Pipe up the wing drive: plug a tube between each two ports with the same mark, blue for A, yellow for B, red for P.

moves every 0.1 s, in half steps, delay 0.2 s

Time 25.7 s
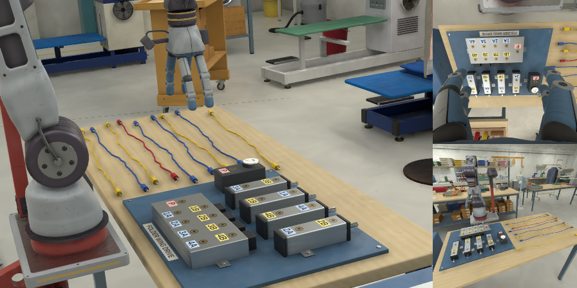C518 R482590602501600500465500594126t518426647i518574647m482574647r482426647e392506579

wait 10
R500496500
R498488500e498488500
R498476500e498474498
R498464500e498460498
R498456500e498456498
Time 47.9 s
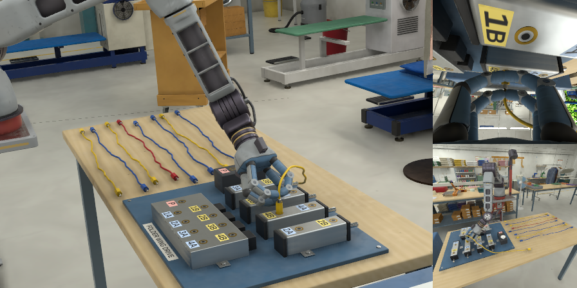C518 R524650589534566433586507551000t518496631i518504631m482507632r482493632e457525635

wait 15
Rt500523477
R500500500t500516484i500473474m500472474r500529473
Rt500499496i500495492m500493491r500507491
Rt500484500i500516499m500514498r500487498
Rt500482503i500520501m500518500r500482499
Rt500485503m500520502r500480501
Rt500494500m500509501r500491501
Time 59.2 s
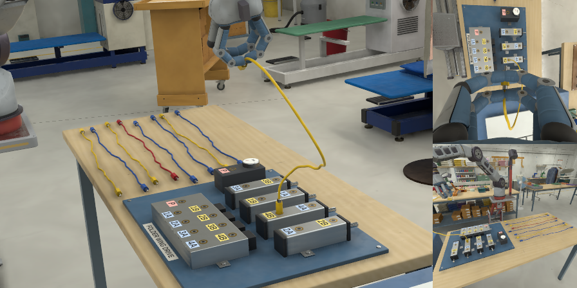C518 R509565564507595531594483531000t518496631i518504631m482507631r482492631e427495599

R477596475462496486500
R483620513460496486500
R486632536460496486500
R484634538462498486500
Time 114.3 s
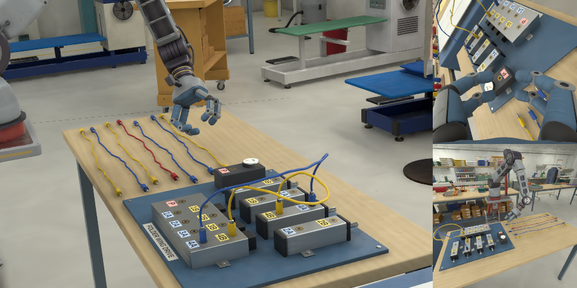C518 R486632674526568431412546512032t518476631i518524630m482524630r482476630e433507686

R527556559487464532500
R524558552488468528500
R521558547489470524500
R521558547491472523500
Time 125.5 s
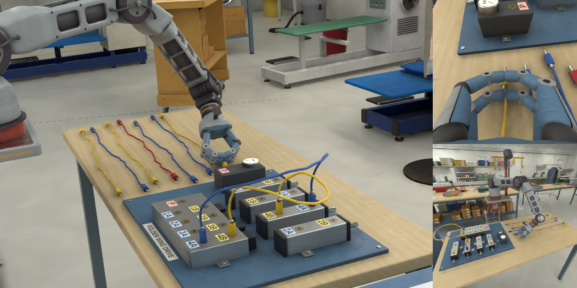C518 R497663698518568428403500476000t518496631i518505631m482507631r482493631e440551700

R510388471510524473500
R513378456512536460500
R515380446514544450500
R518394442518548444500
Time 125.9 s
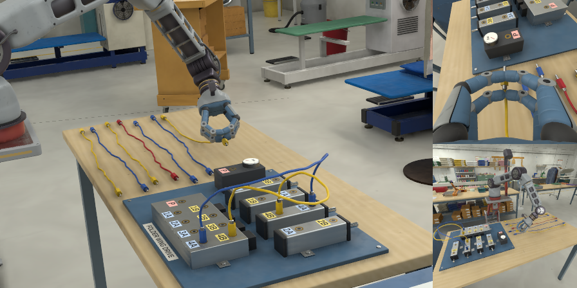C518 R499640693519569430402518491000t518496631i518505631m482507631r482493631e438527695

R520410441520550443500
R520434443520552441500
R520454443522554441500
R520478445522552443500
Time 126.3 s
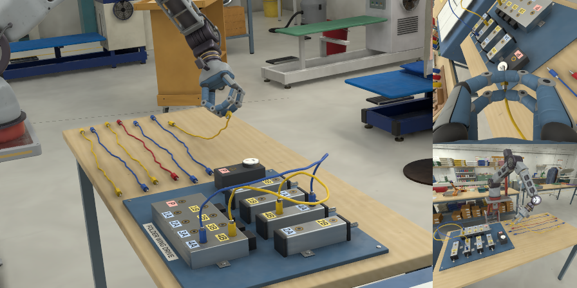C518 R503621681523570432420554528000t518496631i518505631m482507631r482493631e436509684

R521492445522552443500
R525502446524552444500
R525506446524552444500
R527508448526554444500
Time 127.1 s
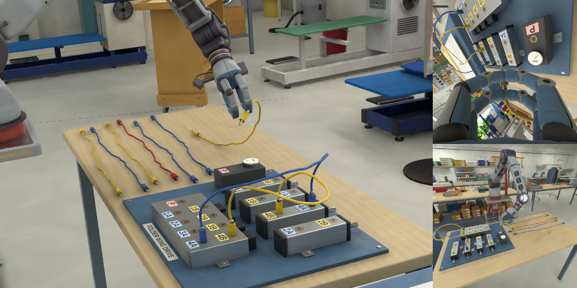C518 R512620660529571436510564576000t518496631i518505631m482507631r482493631e440503672

R534512452527552448500
R534524452527550450500
R532536455526546454500
R528558461525540460500
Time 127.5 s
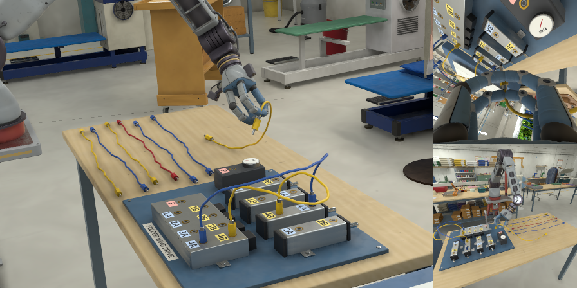C518 R520623649533572439562532571000t518496631i518505631m482507631r482493631e444504664

R523570466521534466500
R517576475515526475500
R512568482510516484500
R508552491506510489500
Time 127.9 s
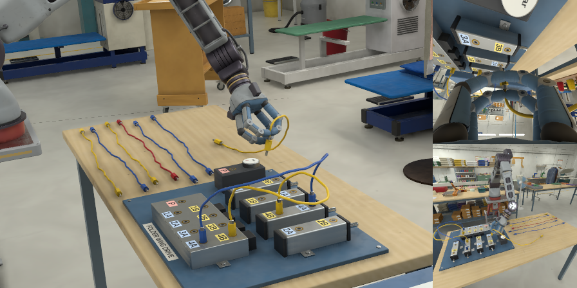C518 R525634642535572441582507557000t518496631i518505631m482507631r482493631e450510661

R505536495
R502518498503502496500
R500508498
hold
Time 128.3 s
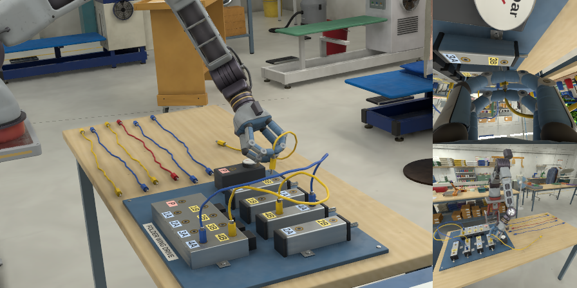C518 R527644640536572441586499552000t518496631i518505631m482507631r482493631e455519660

hold
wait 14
R508508500
R516514501
R515516499
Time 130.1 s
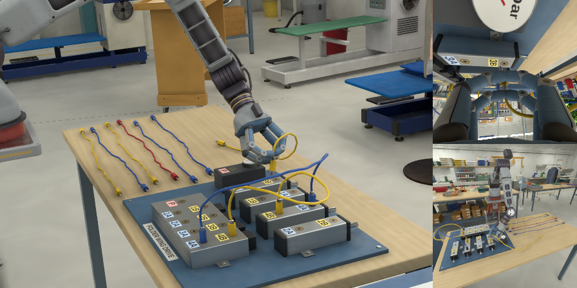C518 R527644640537572441586499552000t518496631i518505631m482507631r482493631e455519660

R509512498
R502512498
R500510500
hold
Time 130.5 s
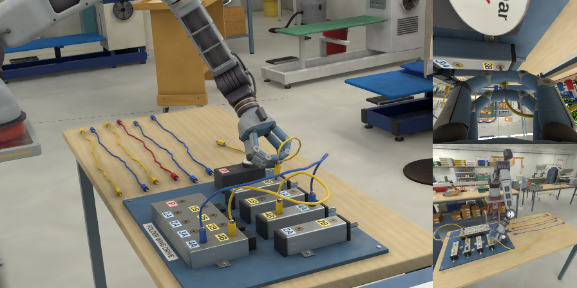C518 R529647640536572441586499551000t518496631i518505631m482507631r482493631e456523660

hold
hold
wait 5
R493504494510500482500
R486508491519500467500
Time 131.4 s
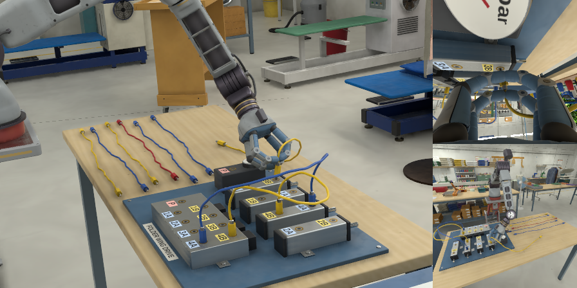C518 R529648640537572441586499552000t518496631i518505631m482507631r482493631e457524660

R485516493518500473500
R494528499
R498530502
R498532500
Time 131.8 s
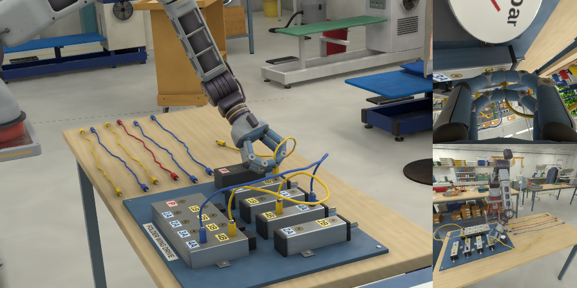C518 R528649639548570448584480550000t518496631i518505631m482507631r482493631e456521659

R500526498m500465466r500535466
R503524495m500465467r500535467
R500512498m500465468r500535468
R498500502
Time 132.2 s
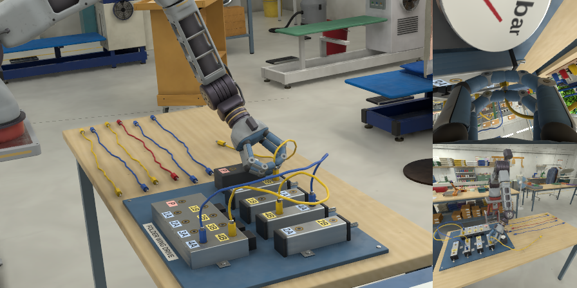C518 R528651639549570447584480550000t518496631i518505631m482508629r482493629e457523659

R498496502
R500496500m500465466r500535466
R500496500m500465465r500535465
hold
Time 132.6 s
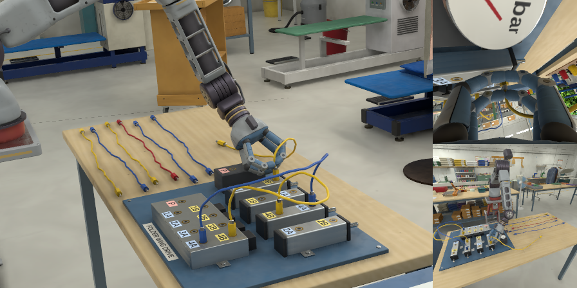C518 R527650639548570448584480550000t518496631i518505631m482507631r482493631e456522659

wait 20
R500500500t500521481i500468468m500468470r500532470
Rt500506492i500485485m500484486r500516486
R500502500t500488499i500509497m500507497r500493497
R498500502t500481501i500519500m500517500r500483500
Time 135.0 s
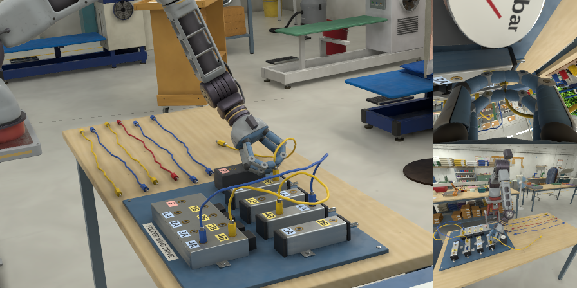C518 R527650639548571448584480550000t518496631i518505631m482507631r482493631e456521659

R489486512t500483503m500519501r500481501
R476468528t500490501r500487501
R464452546m500506500r500495500
R452440555i500502500m500501500r500500501
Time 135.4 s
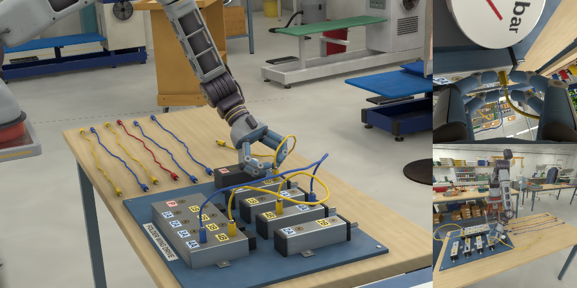C518 R526648641548571448584480550027t518478631i518521630m482523630r482477630e454518660

R436432562502500502500m500498500r500501500
R428436563502502509500r500501500
R441456568508502522500
R465478572516502534500
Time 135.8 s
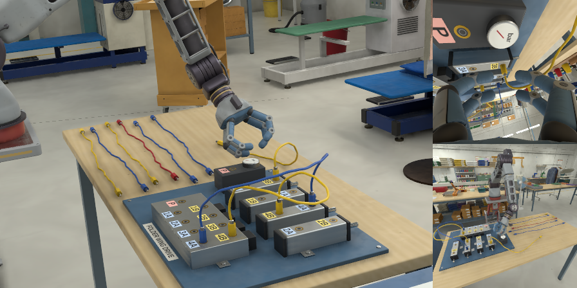C518 R515636652548571449584480550032t518476631i518524631m482525630r482476631e444505667

R480490578520502541500
R485490583524502542500
R488492587528500543500
R492494590532500543500
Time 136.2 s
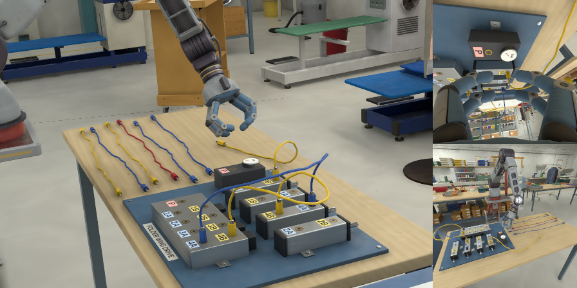C518 R508631665532583455587493548032t518476631i518524631m482524630r482476631e440501669

R491496604537498546500
R490494618543498550500
R490492629549496549500
R491494631554496546500
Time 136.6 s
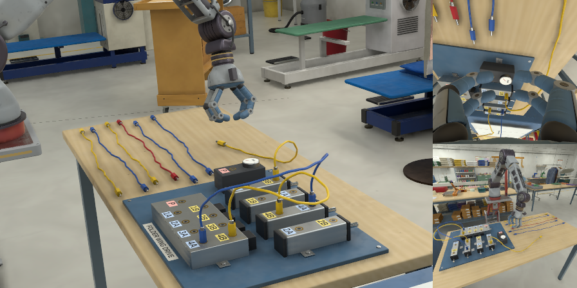C518 R504630688501597477586510549032t518476631i518524631m482524630r482476631e442505670

R492504627557496540500
R492520619556498536500
R493540605549498529500
R496556589545498521500
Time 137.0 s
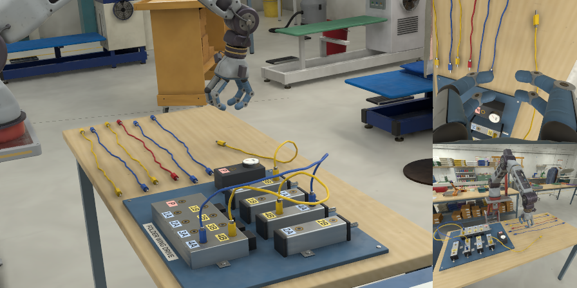C518 R501629712475596508581517556032t518476631i518524631m482524630r482476631e447515672

R497566573538500514500
R498570561532502511500
R497570553529502510500
R499570547527502508500
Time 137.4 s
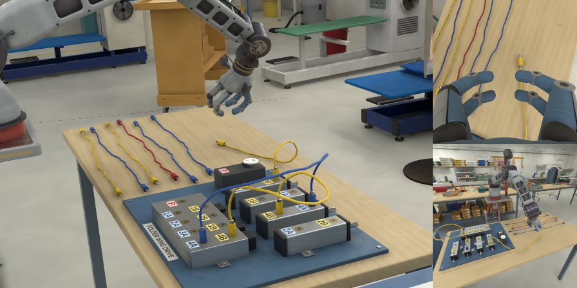C518 R499638732460585535578511562032t518476631i518524631m482524630r482476631e454533674

R498566540523502507500
R498562538522502504500
R500550531518502504500
R500532520512500502500
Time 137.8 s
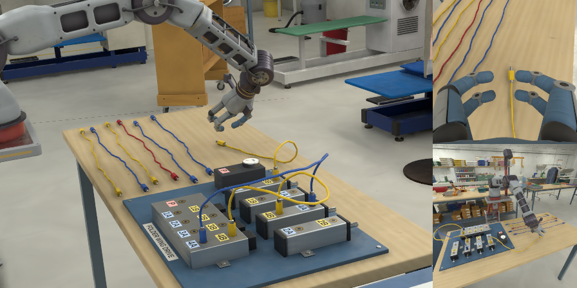C518 R498653744455573551578504563032t518476631i518524631m482524630r482476631e457555677

R500516510506500501500
hold
hold
R500500500
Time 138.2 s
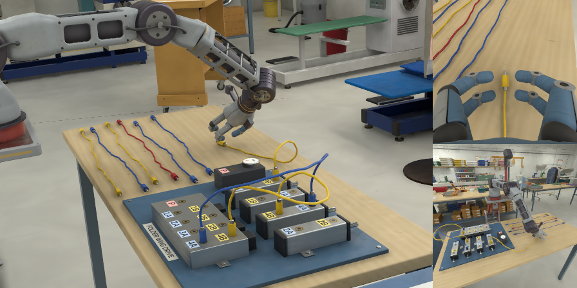C518 R498659747454569556578501563032t518476631i518524631m482524630r482476631e458562677

hold
hold
R500508502t500503500i500496500m500497500r500503500
R498514502t500505500i500495500m500495500r500505500
R498520502i500495500m500495500r500505500
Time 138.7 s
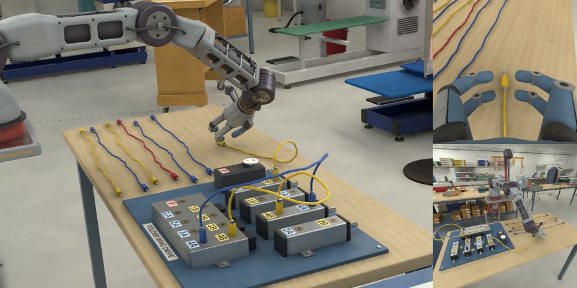C518 R498659748454569557578500563031t518476631i518523631m482523630r482476630e458562677

R500520500t500503500i500495500m500495500r500505500
R500524500t500502500i500495500m500495500r500505500
R500522500t500503500i500495500m500495500r500505500
R500514500t500503500i500495500m500495500r500505500
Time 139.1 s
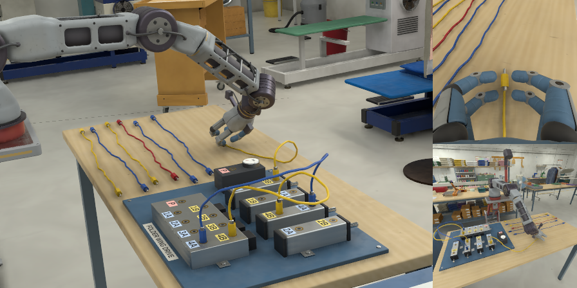C518 R498664748454569556578500563020t518481631i518517631m482517630r482483631e457567677

R500510500t500504500i500495500m500495500r500505500
R500504500t500504500i500495500m500495500r500505500
Rt500504500i500495500m500495500r500505500
Rt500504500i500495500m500495500r500505500
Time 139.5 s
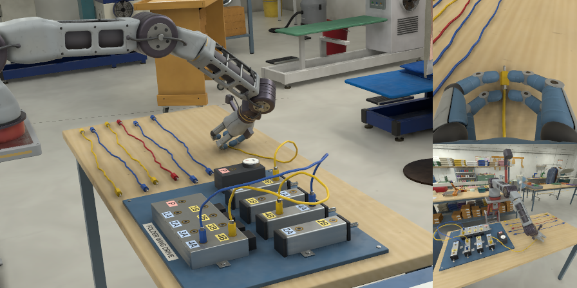C518 R498666748454569557578500563011t518485631i518512631m482512630r482488630e457569677

Rt500505500i500495500m500495500r500505500
Rt500505500i500495500m500495500r500505500
Rt500505500i500495500m500494500r500506500
Rt500505499i500495499m500499499r500502499
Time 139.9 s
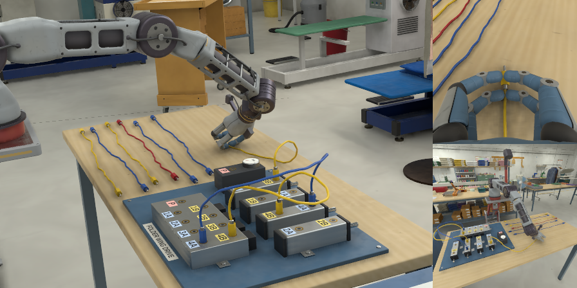C518 R498666748454569557578500563000t518491631i518505631m482508631r482491632e457569677

Rt500506499i500495499
R498502502
R500492502t500506498
R500476500t500504496i500493495m500495497r500505497
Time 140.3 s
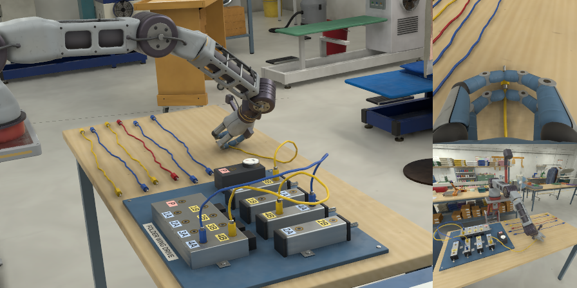C518 R498666748454569556578500563000t518493632i518505633m482509631r482492631e457569677

R500450498t500512490i500481485m500483488r500517488
R502426492t500520482i500470472m500472476r500528476
R507408467496500501500t500525476i500464461m500466466r500534466
R515402436494500501500i500465463m500466467
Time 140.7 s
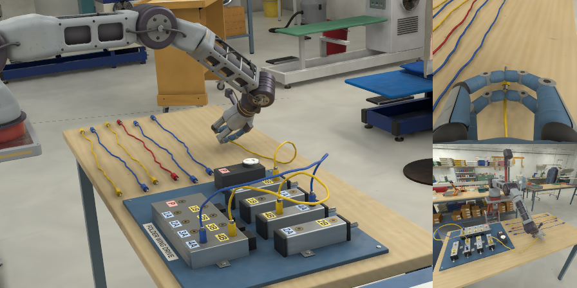C518 R498659748454569557578500563000t518494631i518505632m482508630r482492630e458563677

R520404410490500500500t500524478
R522410400488500500500r500534467
R523412397487498502500
R524412395487498502500
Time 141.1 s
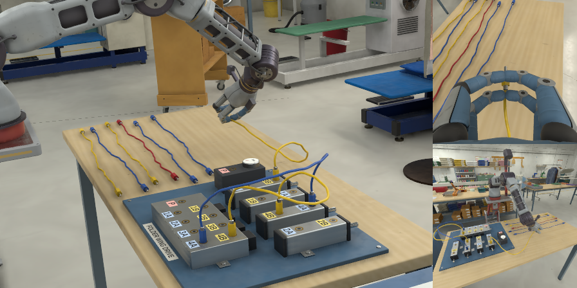C518 R501640734455572553578503562000t518495630i518504631m482508630r482493630e458543671

R524414395487498502500
R526412395488498500500
R526414395488498500500
R524412395488500500500
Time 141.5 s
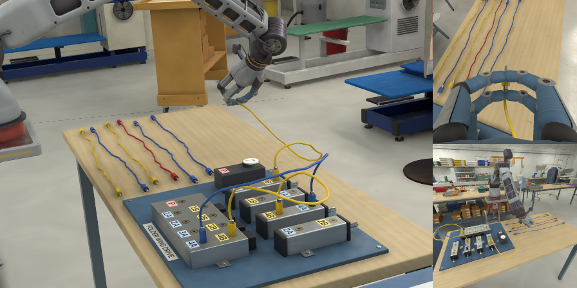C518 R506622712454575547578509562000t518495630i518504631m482508630r482493630e458526660

R524414395487500502500
R524414395487500502500
R526418393488500500500
R525418391489500496500
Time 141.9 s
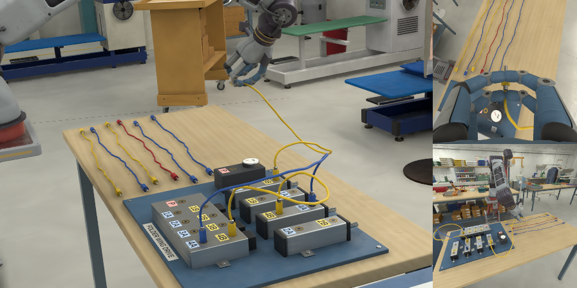C518 R511604690455579541578514561000t518495630i518504631m482508630r482493630e456514649

R525422389489500494500
R525426389489500492500
R528430385490502490500
R526434383490504488500
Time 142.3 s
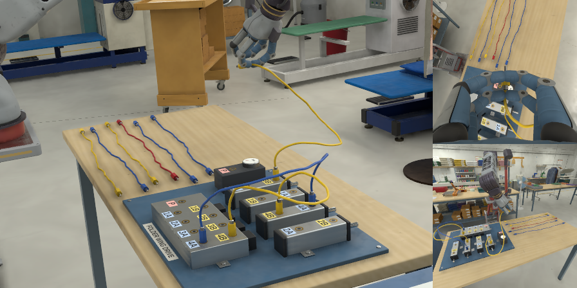C518 R517586664458584534579515559000t518496630i518504631m482508630r482493630e452505636

R527438381491504486500
R527440381491504484500
R527440379491504482500
R527442377492504480500
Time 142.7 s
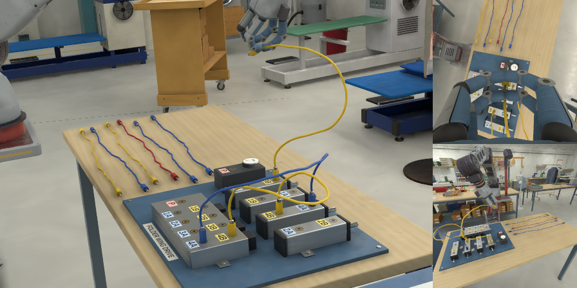C518 R521574643466589530582512556000t518496630i518504631m482508630r482493630e450501627

R527444377494504480500
R523452378492504480500
R506478381488504477500
R485512387483502474500
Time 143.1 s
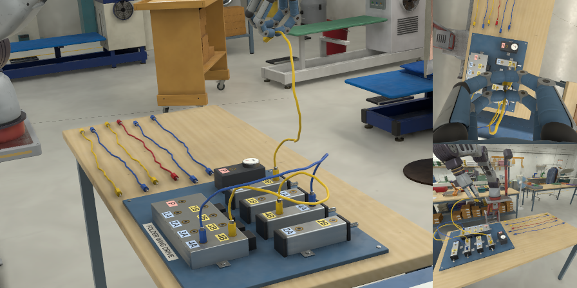C518 R528561614482595526585502553000t518496630i518504631m482508630r482493630e446497614

R460552406481498474500
R445582429479496475500
R434602446476494477500
R429608449474494478500
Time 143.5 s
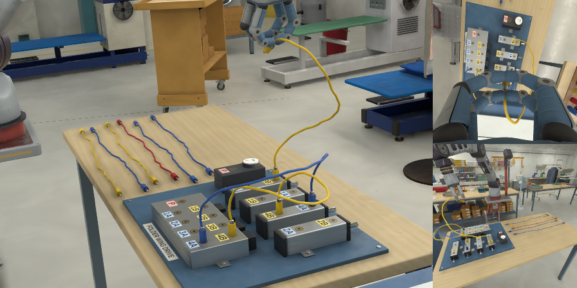C518 R523568595497599516584494553000t518496630i518504631m482508630r482493630e437489609

R428610453474494478500
R430610453474494478500
R432610453474494478500
R436606456473494480500
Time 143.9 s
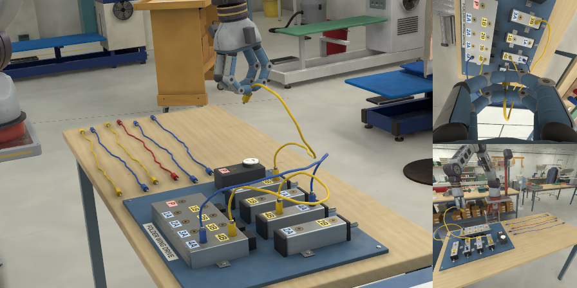C518 R510590584512599499581491558000t518496630i518504631m482508630r482493630e426478609

R451584470479496483500
R469558483486498487500
R483538494489498492500
R488530498489498494500
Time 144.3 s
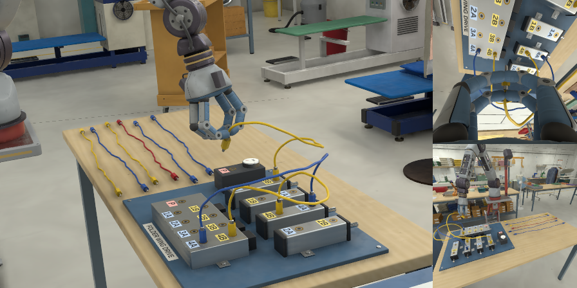C518 R498609576525595484578490562000t518496630i518504631m482508630r482493630e423477607

R492526498491498494500
R491524496491498494500
R491524496493500494500
R492520498493500494500
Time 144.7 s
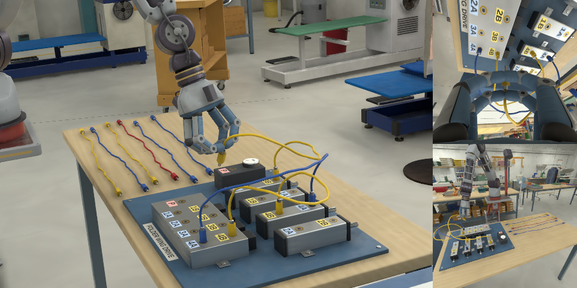C518 R496615575530593478576490564000t518496630i518504631m482508630r482493630e425479607

R494518499493500494500
R494518501493498496500
R495522503493498494500
R497524505493498494500
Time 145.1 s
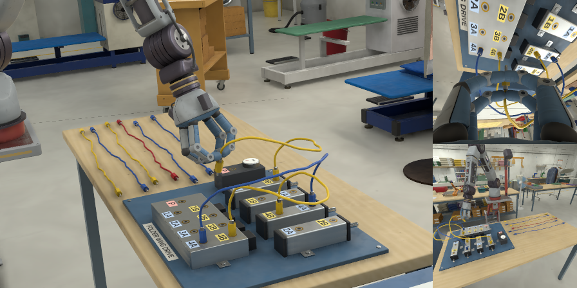C518 R494620575533591474575491565000t518496630i518504631m482508630r482493630e428481607

R496524507491498492500
R496524507491498492500
R498524508491498492500
R496538509486498491500
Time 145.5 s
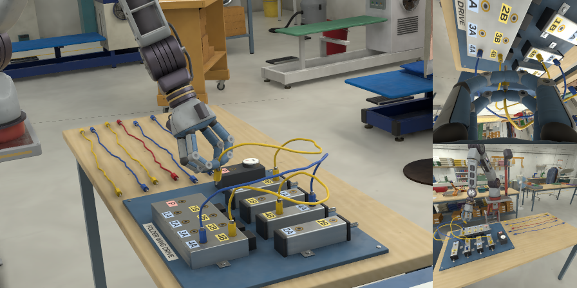C518 R493624576537588469574492567000t518496630i518504631m482508630r482493630e431483607

R494554517479498485500
R493568525475496481500
R493572525473496480500
R492562521477496483500
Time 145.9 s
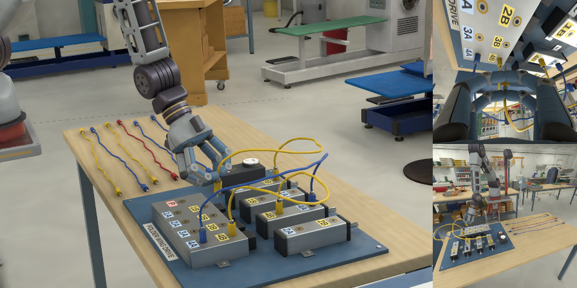C518 R492635579546579459572494569000t518496630i518504631m482508630r482493630e442493610

R495546515482496488500
R494526509489498492500
R497514504
hold
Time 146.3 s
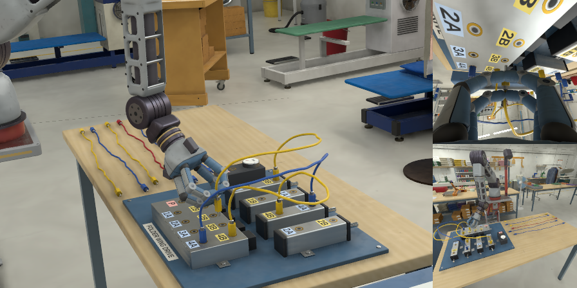C518 R491644582553569451570497571000t518496630i518504631m482508630r482493630e452505614

R502500500498500500500
hold
R500500500
hold
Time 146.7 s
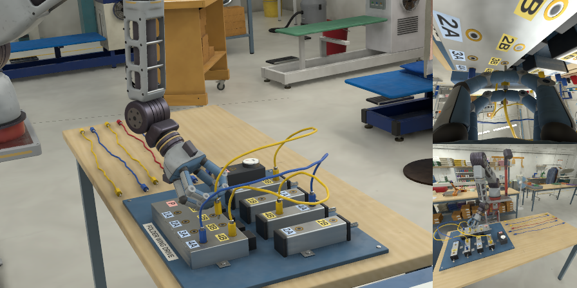C518 R491645583554567450570497571000t518496630i518504631m482508630r482493630e454508615

hold
hold
hold
hold
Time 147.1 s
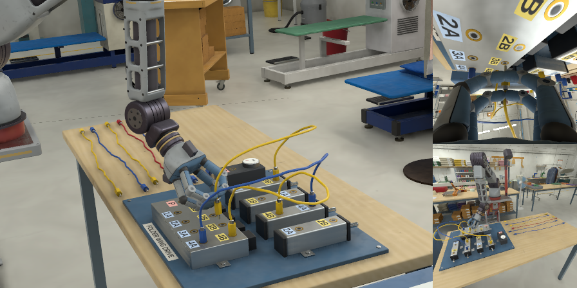C518 R491645582554567450570497571000t518496630i518504631m482508630r482493630e454508615

hold
hold
hold
hold
